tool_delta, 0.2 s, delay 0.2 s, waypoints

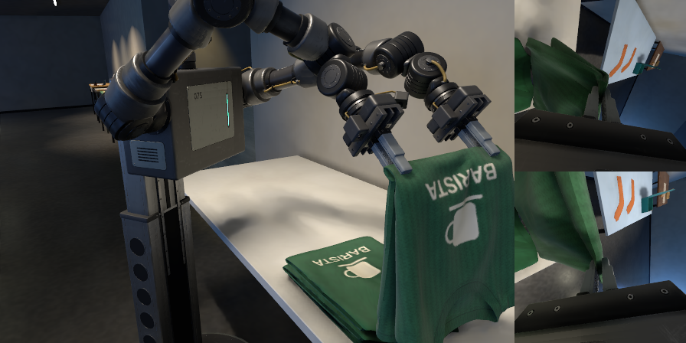R 226 183 614, 32 65 -69, 28 -76 -59, 8. L 417 182 701, 32 64 -69, 27 -77 -58, 8. Base. Camera 555, -1 28 96, 100 4 0

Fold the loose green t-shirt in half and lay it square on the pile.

R499488501500500500497 L501488502500500500496 B500500500
